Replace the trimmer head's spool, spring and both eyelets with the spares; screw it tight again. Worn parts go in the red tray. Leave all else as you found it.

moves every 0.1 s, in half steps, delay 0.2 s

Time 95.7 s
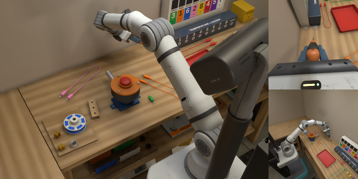C545 R509741571565565540552500415032e523669479

R473564482
R473566482
R478560486
R487550491
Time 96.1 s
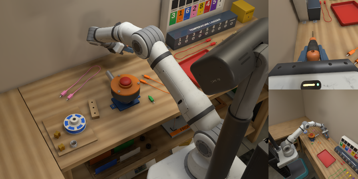C545 R504754567567561541552500415032e517677480

R493532496
R495520497501500503518
hold
R500502500500500500500
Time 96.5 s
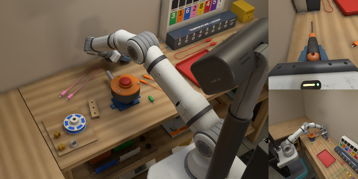C545 R501763565567561541552500415032e515681481

R500500500
hold
hold
hold
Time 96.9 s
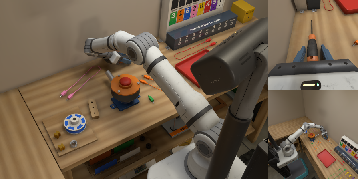C545 R501764565567561541552500415050e515682481

hold
R500490500
R501476498499500502500
R501454498496500507500
R498434499490500515500
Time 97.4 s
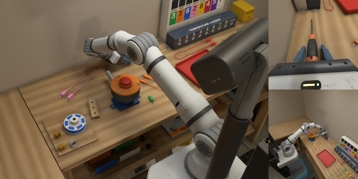C545 R501763565567562541552500415050e515680481

R497416498482500531500
R494406494474502543470
R493406486474510547500
R490418475479522546500
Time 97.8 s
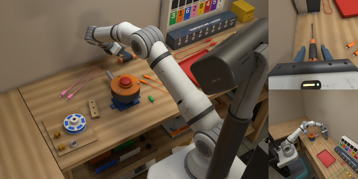C545 R500748565556575534552500415050e523666478

R492442454488548536500
R495466435497572527500
R494484422501586517500
R496490416503592514500
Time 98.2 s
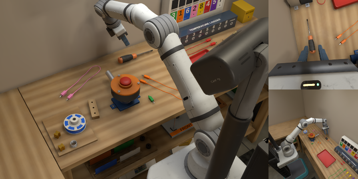C545 R498733557536592514529503404023e530658475

R495494413504596512500
R494494412504598512500
R493492413503598514500
R491492415503596514500
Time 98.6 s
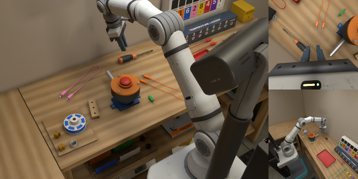C545 R497731540528596494462505407020e534650470

R493494416503596509500
R492496418504596508500
R493496421509596504500
R494496422510596499500
